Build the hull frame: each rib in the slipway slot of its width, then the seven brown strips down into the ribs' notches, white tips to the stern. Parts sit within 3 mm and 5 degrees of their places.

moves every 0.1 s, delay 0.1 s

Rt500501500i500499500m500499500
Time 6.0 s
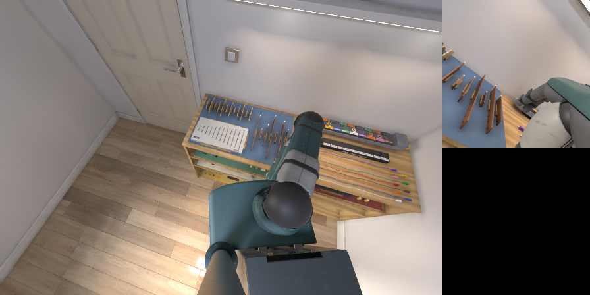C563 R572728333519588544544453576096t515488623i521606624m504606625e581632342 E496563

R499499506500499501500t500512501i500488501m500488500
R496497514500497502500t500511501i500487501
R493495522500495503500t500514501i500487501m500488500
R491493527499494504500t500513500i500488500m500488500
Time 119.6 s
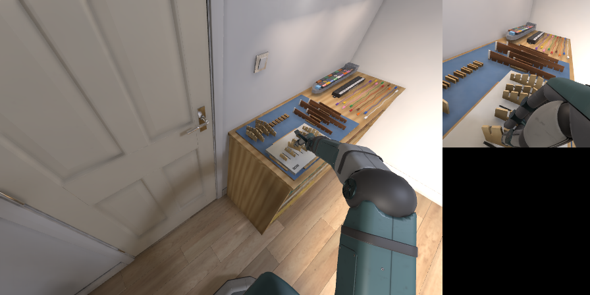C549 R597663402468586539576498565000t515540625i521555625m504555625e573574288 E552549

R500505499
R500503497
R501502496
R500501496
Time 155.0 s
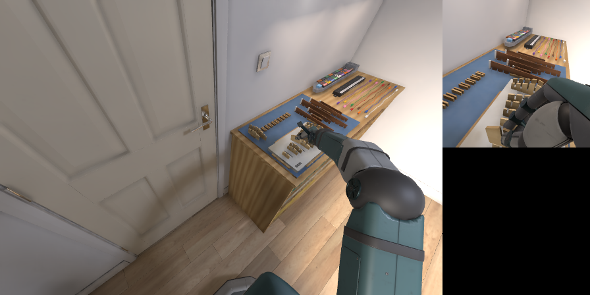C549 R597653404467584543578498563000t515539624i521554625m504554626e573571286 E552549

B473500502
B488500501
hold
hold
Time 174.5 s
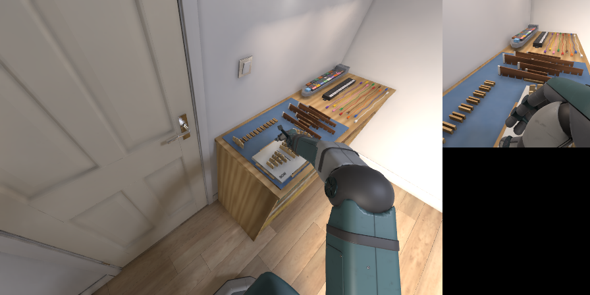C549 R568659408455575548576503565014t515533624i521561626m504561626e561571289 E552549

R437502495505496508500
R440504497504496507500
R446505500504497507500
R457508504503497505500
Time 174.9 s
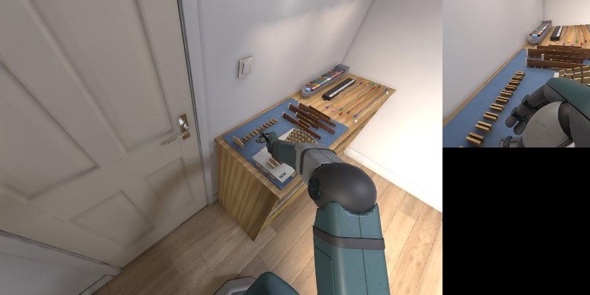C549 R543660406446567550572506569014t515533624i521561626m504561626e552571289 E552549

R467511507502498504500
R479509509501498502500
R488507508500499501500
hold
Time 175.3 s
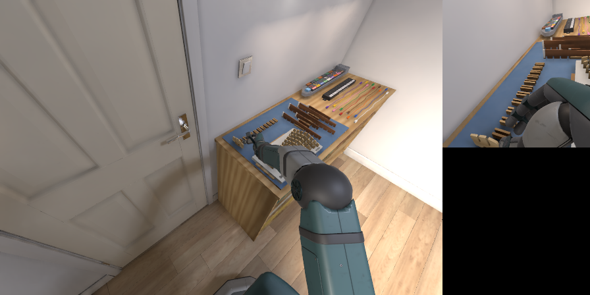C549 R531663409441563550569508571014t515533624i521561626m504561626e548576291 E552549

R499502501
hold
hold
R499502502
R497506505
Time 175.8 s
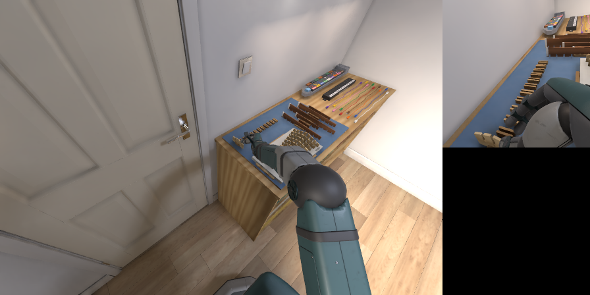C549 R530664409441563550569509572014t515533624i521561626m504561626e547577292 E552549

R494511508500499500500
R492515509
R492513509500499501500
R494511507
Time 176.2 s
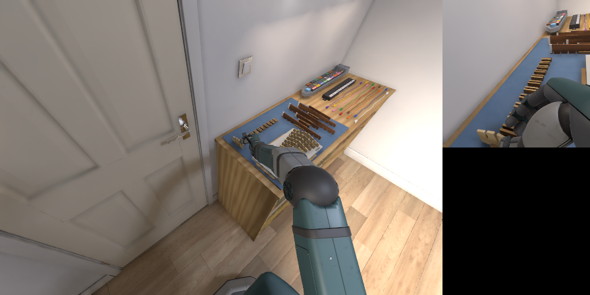C549 R527669413440563549569509572014t515533624i521561626m504561626e546583295 E552549

R496508505
R497505504t500505500i500494500m500494500
hold
R500501501i500493499m500494499
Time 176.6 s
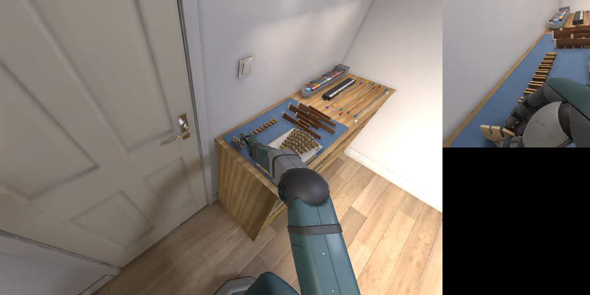C549 R526672415439563549568509572009t515535624i521559626m504559626e546586296 E552549

R500500500t500504500i500493499m500494499
Rt500504500m500495500
R500500500t500502499i500499499m500500499
Rt501507497i499498498m500500498
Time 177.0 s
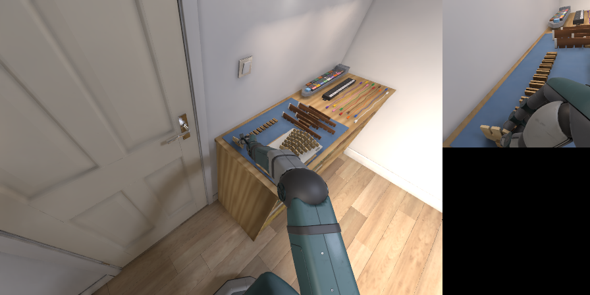C549 R526672415439563549568509573002t515537625i521553626m504554626e546587296 E552549

Rt501508497i499497498m500499498
Ri499495498
Rm500497499
R500497500
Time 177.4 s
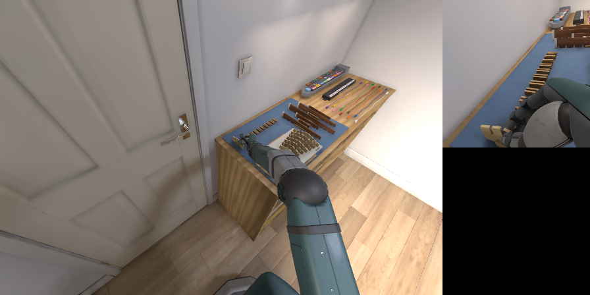C549 R526672415439563549568509572001t515539624i521554625m504555625e546587296 E552549

R500492500
R501484498
R503476495
R507468491500501500500
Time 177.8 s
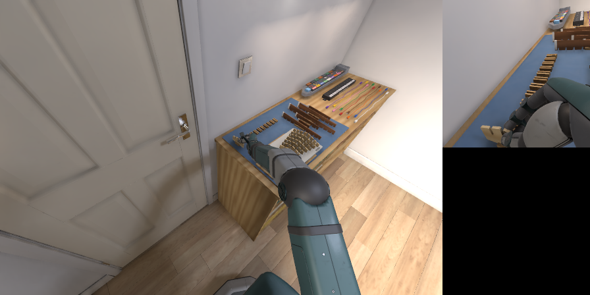C549 R526668415439563549568509572000t515539624i521554625m504554625e546582294 E552549

R512462489500501499500
R522465486499501497500
R534472484498502496500
R543483483497503495500
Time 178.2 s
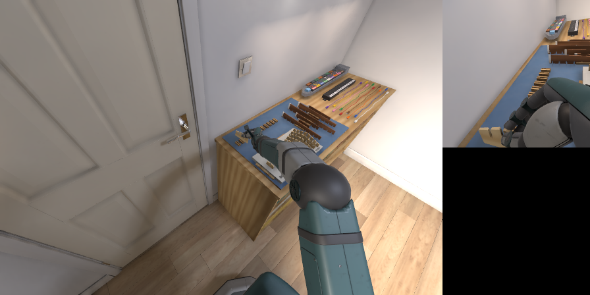C549 R533654410442564550570508571000t515539624i521554625m504554625e550570288 E552549

R546491483497503495500
R546497484497503494500
R548498484497503494500
R549498484497503494500
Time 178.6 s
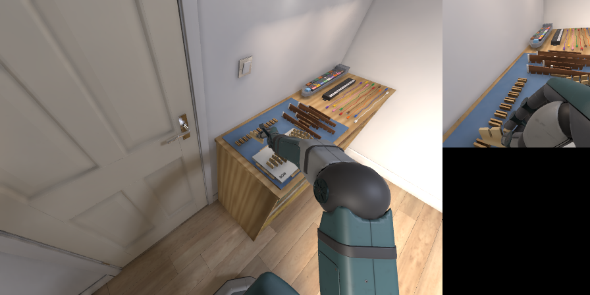C549 R552651403449570550573505568000t515539624i521554625m504554625e557563283 E552549

R549498484497503494500
R549499485497503494500
R548501485497503494500
R542510486497502494500
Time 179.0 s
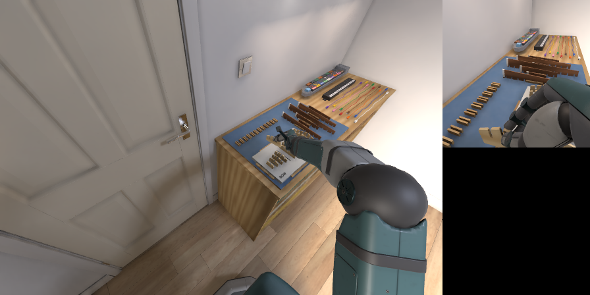C549 R572650397458576549577501564000t515539624i521554625m504554625e564560280 E552549

R534519489498502496500
R520525494499501498500
R509525498
R502519499
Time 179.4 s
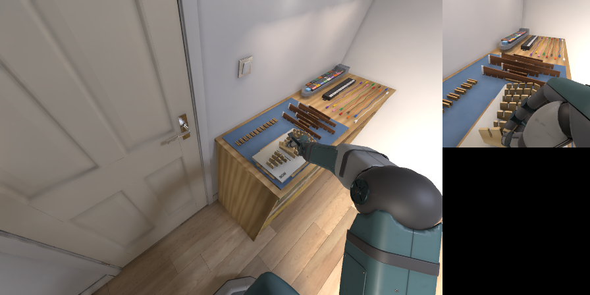C549 R584658394463580548578499563000t515539624i521554625m504554625e567564282 E552549

R501511499500500500500
hold
hold
R500500500
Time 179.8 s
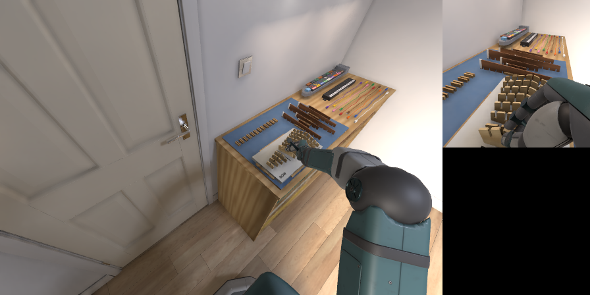C549 R584662393463580548578499563000t515539624i521554625m504554625e568565283 E552549

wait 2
R498504501499499499500
R497508501498498499500
R498508500
R499504498
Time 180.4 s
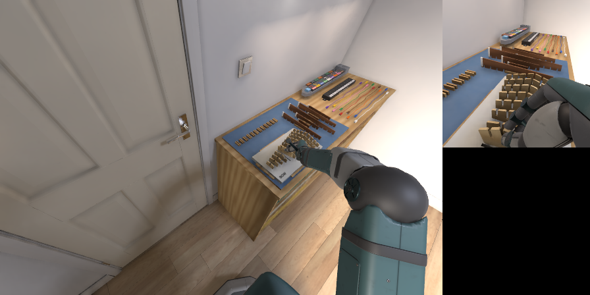C549 R583664394463581546577499564000t515539624i521554625m504554625e568566284 E552549

R500501496
R500500496t500506498i500496499m500498500
R500501496
R500502496499500500500
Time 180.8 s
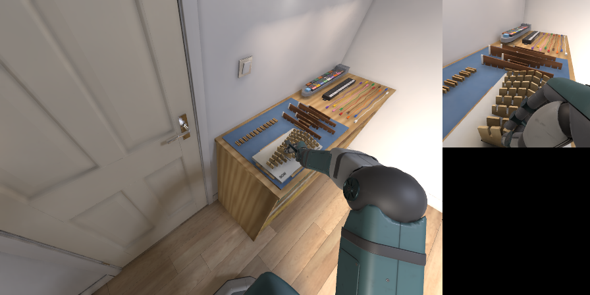C549 R583665393463581546577499564000t515539624i521554625m504554625e568566284 E552549

hold
hold
hold
R499503503501500500500
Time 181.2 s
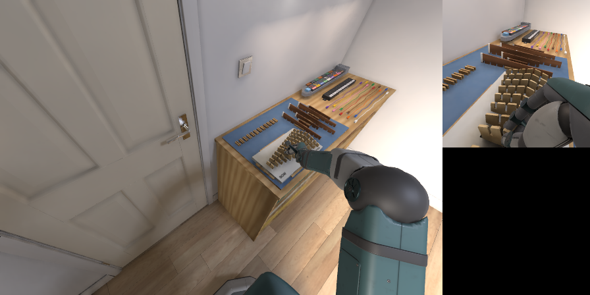C549 R583666392463581545577499564001t515539624i521554625m504554625e568566283 E552549

R498506505
R498507504
R500504502
R502504500
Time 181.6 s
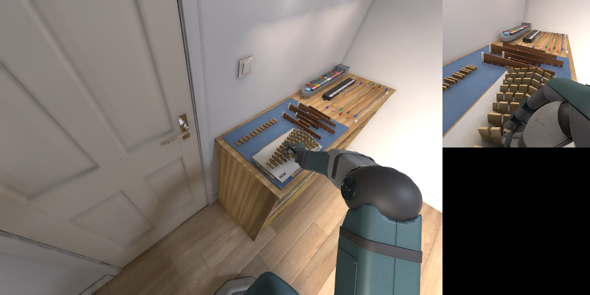C549 R583668393463581546577499564000t514539624i521554625m504555626e568568285 E552549

R502504498
R502505497499500499500
R502504497
hold
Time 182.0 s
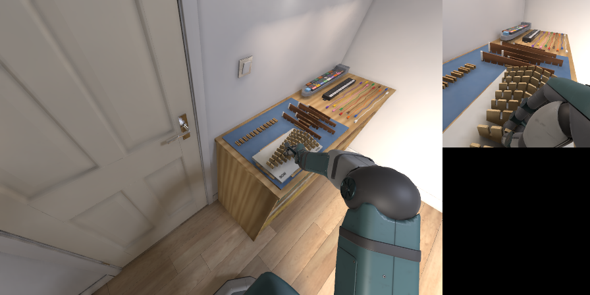C549 R584669392464581545577499564000t514539624i521554625m504555626e568569285 E552549

R501502499
hold
hold
Rt500503499i500498499m500499499
R500501499t500501500i500501500m500501500
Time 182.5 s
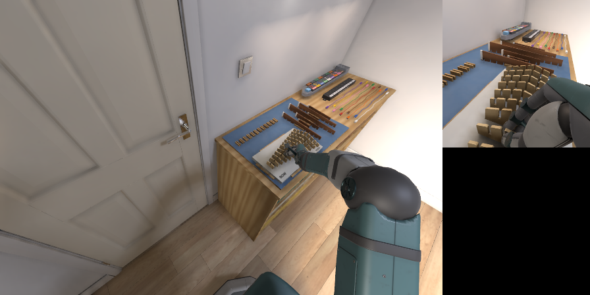C549 R584669392464581546577498564001t514538624i521553625m504554626e569569285 E552549

R500500499t500498500i500502500m500503500
R500499499t500498500i500502500
R501495499
R501490498i500501500
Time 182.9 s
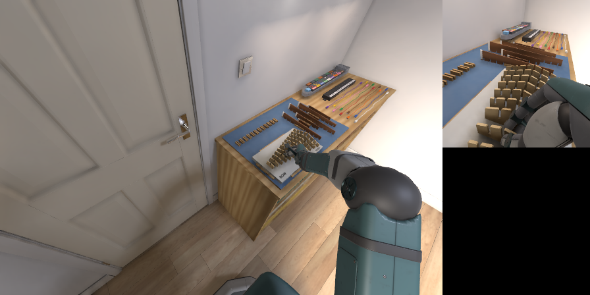C549 R584669392464581545577499564004t514536624i521556625m504556625e568568285 E552549

R502482497t500501500
R502473496i500502500m500502500
R503466496t501500500
R503464495m500501500
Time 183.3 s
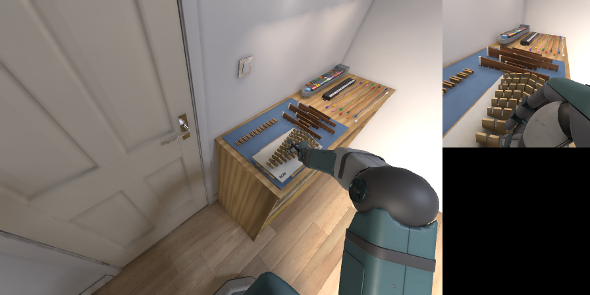C549 R585659390464582545577498564006t514537624i521557625m504558625e568562280 E552549

R503470496500500500500
R503478497
R502488499
R500495500500500500500
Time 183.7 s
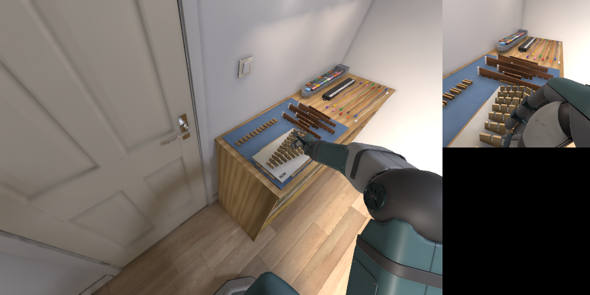C549 R586649389465582546577498563007t515536624i521558625m504558625e567557276 E552549

R500499500
hold
hold
hold
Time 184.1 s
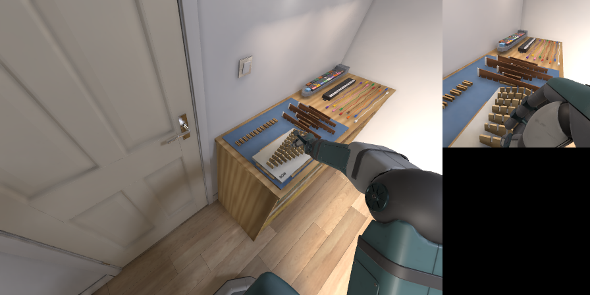C549 R586649389465582546577498563007t515536624i521558625m504558625e567557275 E552549

hold
hold
hold
hold
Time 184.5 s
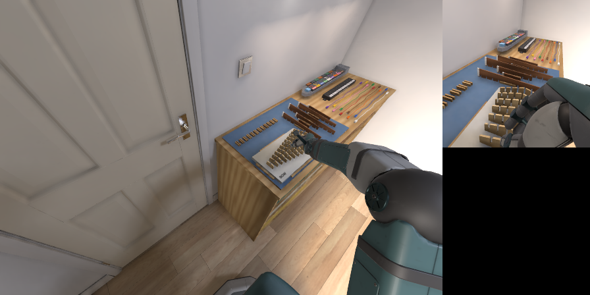C549 R586649389465582546577498563007t515536624i521558625m504558625e567557275 E552549

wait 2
Rt500497501i500504501m500499499
Rt500487503i500516504m500491492
Rt500470503i497533503m501483473
Rt500461499i496539498m502485458
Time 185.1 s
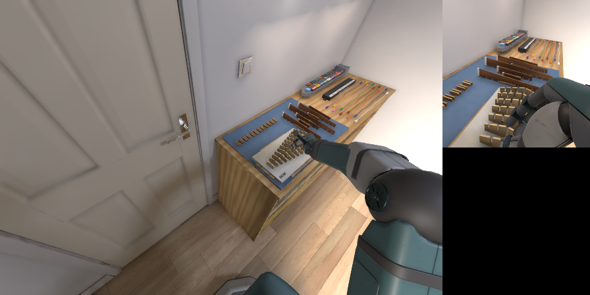C549 R586649389465582546577498563022t515524627i521574629m505548615e567557276 E552549

Rt501464496i495532495m502494463
Rt500477496m501502475
hold
Rm500501496
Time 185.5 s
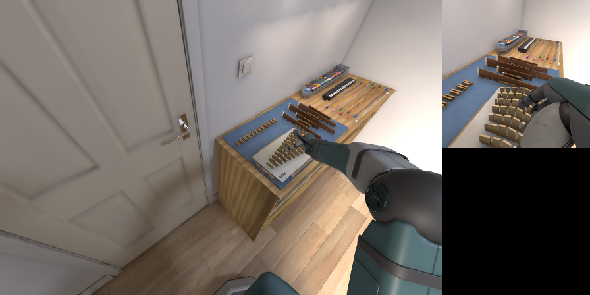C549 R586649389465582546577498563071t515488623i516605624m506543575e567557275 E552549

Rt500501500i499498501
R496500498498497498500t500512501i499483501
R490500495495493495500t500516501i499489501
R485499493492489492500t500515501i500488500
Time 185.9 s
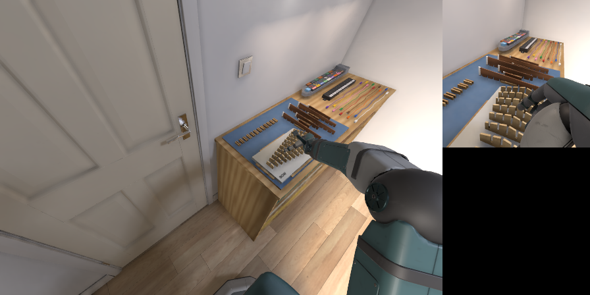C549 R584649388466584542575498567055t515498624i515592626m506543575e566556275 E552549

R482499492491487491500t500512500i500489500
R479499492490485490500t500513500i500487500
R478499491490483490500t500513500i500488500
R475499490489482489500t500512500i500488500
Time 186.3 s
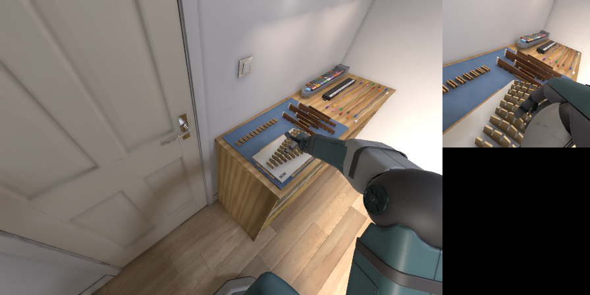C549 R577649384472593523559498581033t515513624i515580625m506543575e564554274 E552549

R474499489489480488500t500509500i500488500
R472499488488478488500t500509500i500488500
R470500488488476488500t500509500i500488500
R469500488488474488500t500510500i500495500
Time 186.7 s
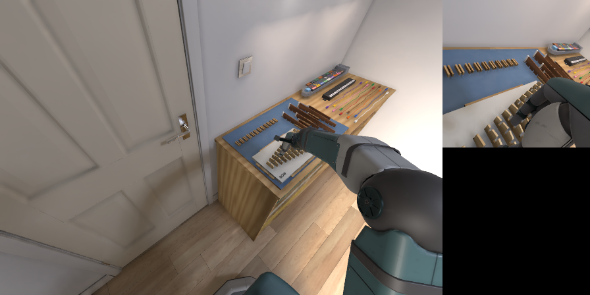C549 R566649378485599501532504595015t515525625i515566626m506543575e559553273 E552549

R468500487488473488500t500503500i500497500
R467500486487472488500t501503499i501494499m500500499
R466501485488471489500t500503500i500497500m500501500
R465502484488469489500t500504499i500496499m500500499
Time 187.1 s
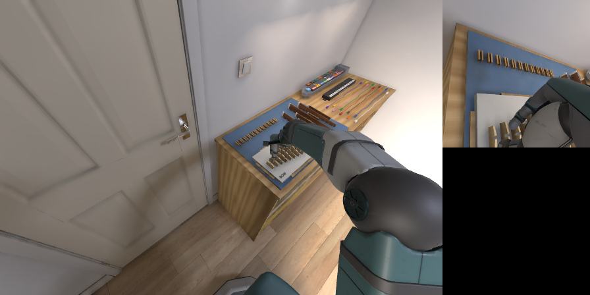C549 R554650371506598482494518598006t515530624i516560625m506543574e554553274 E552549

R465501484488468490500t500503500i500501500m500500501
R465501483488467490500t500502499i500497499m500500499
R465501483489467491500t500499500i500501500m499500500
R465501483489467492500t500502499i500497499m500500499
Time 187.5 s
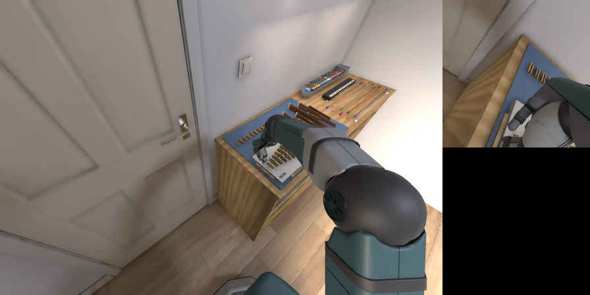C549 R541650364531592475455537581003t515533624i516558625m506544574e548554275 E552549

R466501483489467493500t501506499i501495499m500500497
R467502482489466493500
R468501482489467494500t500504499m500500497
R469501482489468495500t499496502i499506502m500500502
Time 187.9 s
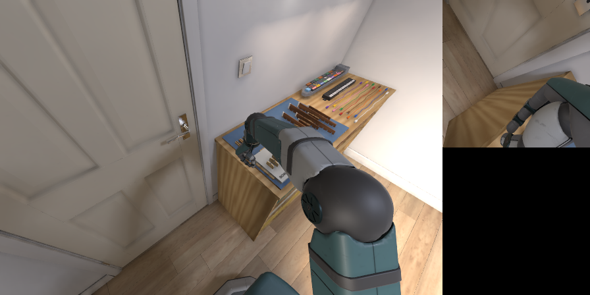C549 R530650358549585481431551551000t516538623i517554624m506544571e543556276 E552549

R470501483490469496500
R472501483491469497500
R473501484491470497500t500498500m500500502
R475501485491472498500m500500501
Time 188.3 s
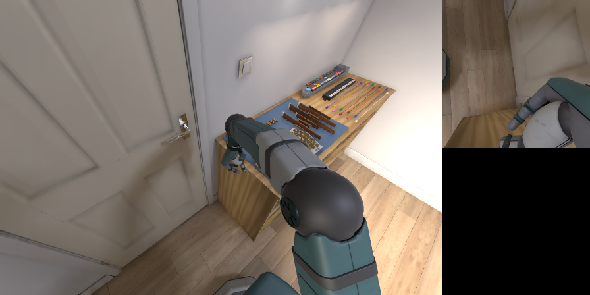C549 R519650351560580494420560509003t515533625i516560626m506544573e536558276 E552549

R477501486491474498500
R479500487492476499500
R481500487492478499500
R483500489492480499500
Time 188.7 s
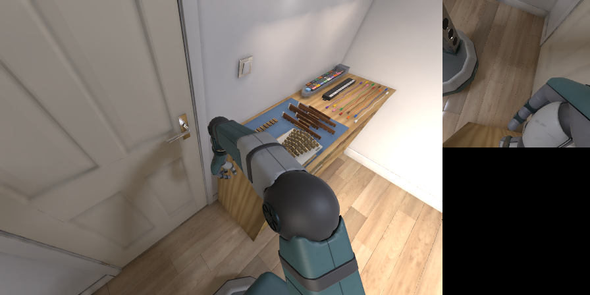C549 R509651346561579507425561473004t515533624i516560626m506544574e529560276 E552549

R485500490493482500500
R489501493496488500500
R495500497498495500500
hold
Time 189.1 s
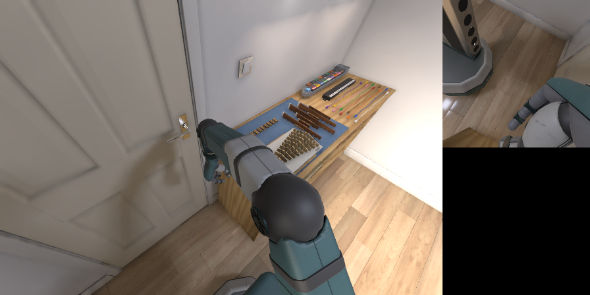C549 R504651342560579514434558452004t515533624i516560626m506544574e525562276 E552549

hold
R501500500500500500500
B503500499
B510500497
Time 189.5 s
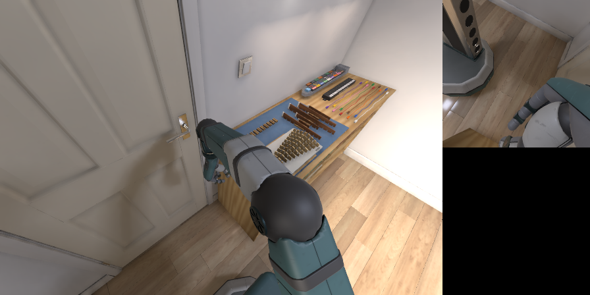C549 R504651342560579514434558452004t515533624i516560626m506544574e525562276 E552549

B520500494
B531500491
B541499488
B550499486
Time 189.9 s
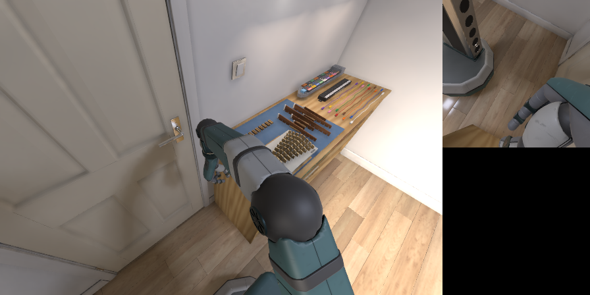C549 R504651343560579514434558452004t515533624i516560626m506544574e523562275 E552549

B557499485
R501500500 B563499485
B567499483
B571499482
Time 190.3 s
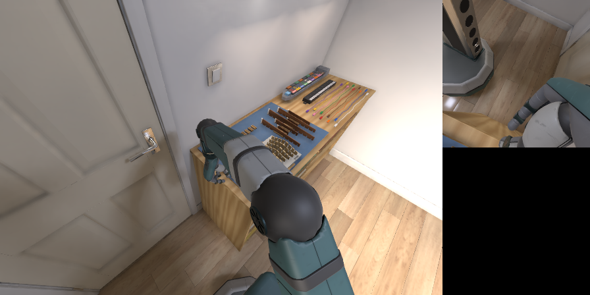C549 R504651342560579514434558452004t515533624i516560626m506544574e525562276 E552549

B572499482
B572499482
B570499482
B567499483
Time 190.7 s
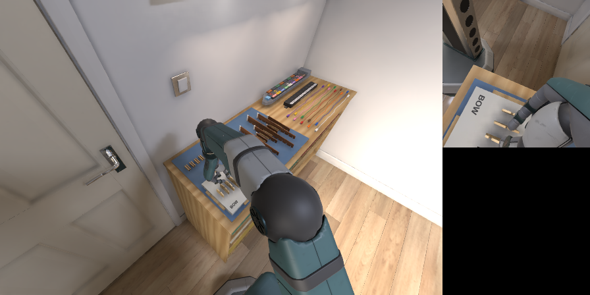C549 R504651342560579514434558452004t515533624i516560626m506544574e522562274 E552549

B561499484
B555499486
B547499488
B538499491
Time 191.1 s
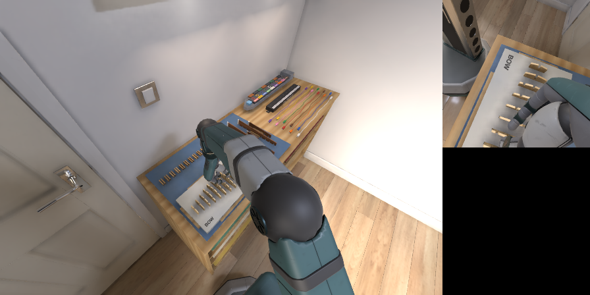C549 R504651342560579514434558452004t515533624i516560626m506544574e523562274 E552549

B528499494
B518500497
B508500500
B506500503
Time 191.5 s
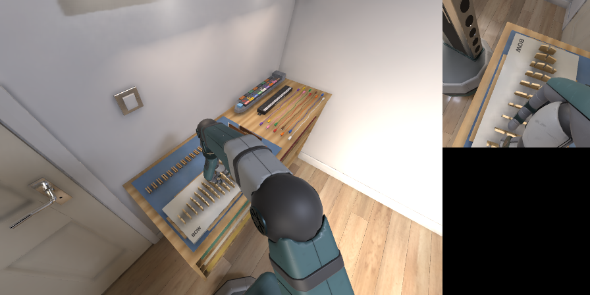C549 R504651342560579514434558452004t515533624i516560626m506544574e524562276 E552549

B513500508
B525500515
B536500521
B545501527
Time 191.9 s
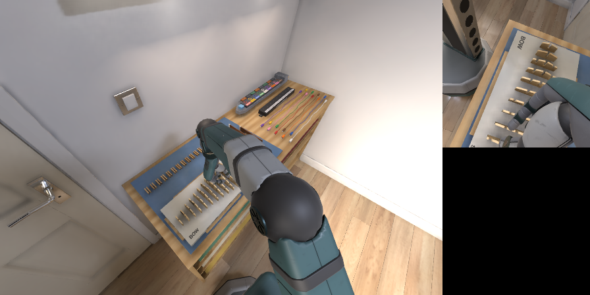C549 R504651342560579514434558452004t515533624i516560626m506544574e525562276 E552549

R500500500 B553501533
R500500500 B560502536
B566502538
R500500500 B569502541
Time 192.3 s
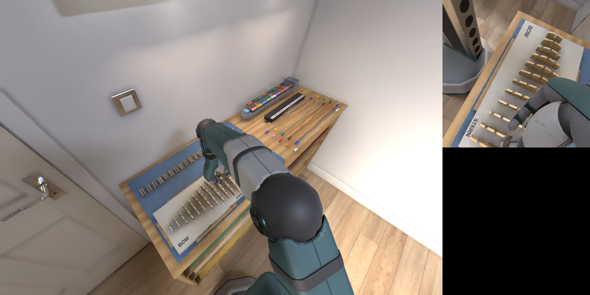C549 R504651342560579514434558452004t515533624i516560626m506544574e523562275 E552549

B571503542
B572503543
B571503541
B568502538
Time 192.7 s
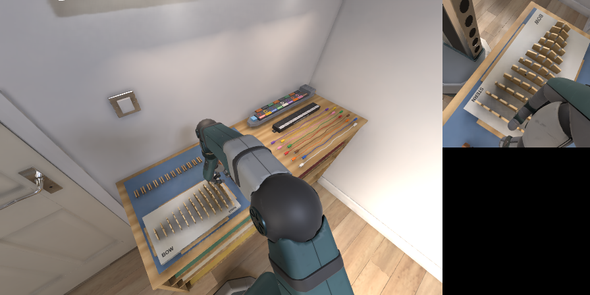C549 R503651342560579514434558452004t515533624i516560626m506544574e523562274 E552549

B564502537
B558502534
B551502530
B542501524
